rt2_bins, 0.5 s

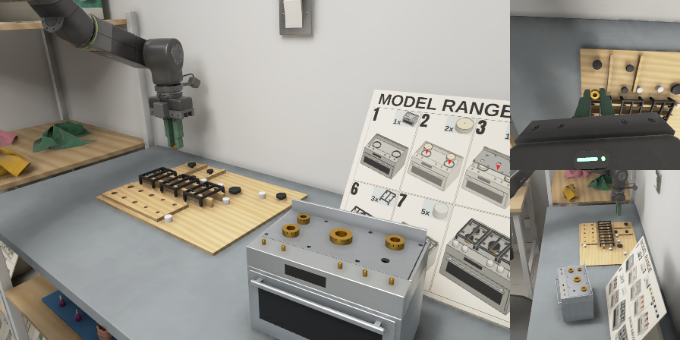R 759 50 91, 0 0 -100, -5 -100 0, 16. Base. Camera 5 -650 393, 80 49 -36, 51 -86 -4

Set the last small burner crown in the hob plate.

0 89 59 175 128 128 128 234 128 128 128
